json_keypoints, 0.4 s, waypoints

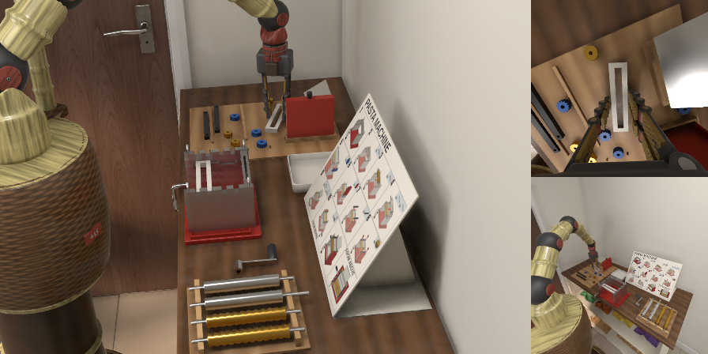R 378 645 37, 0 0 -100, 98 18 0, 33. Base. Camera 1177 -1131 1026, -37 77 -52, 91 40 -5
{"arm": {"points": [378.5, 645.3, 156.6, 352.1, 640.7, 36.7, 404.2, 650.3, 36.6]}, "base": [0.0, 0.0, 0.000]}

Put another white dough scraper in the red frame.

{"arm": {"points": [376.5, 631.6, 258.1, 359.1, 627.7, 137.5, 401.1, 637.5, 138.9]}}
